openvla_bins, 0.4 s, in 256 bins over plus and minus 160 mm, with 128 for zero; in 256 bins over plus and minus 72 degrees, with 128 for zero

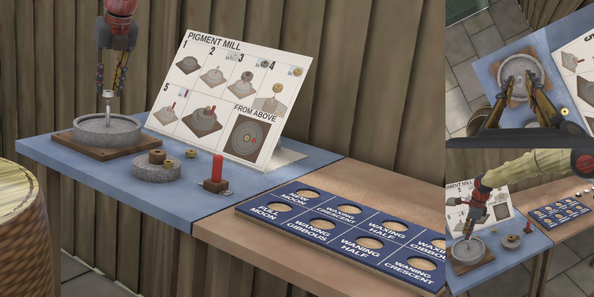R -281 -155 1565, -23 77 60, 90 -7 44, 27. Base. Camera 545, 8 -94 -33

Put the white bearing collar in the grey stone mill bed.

126 129 131 128 128 128 0 128 128 128
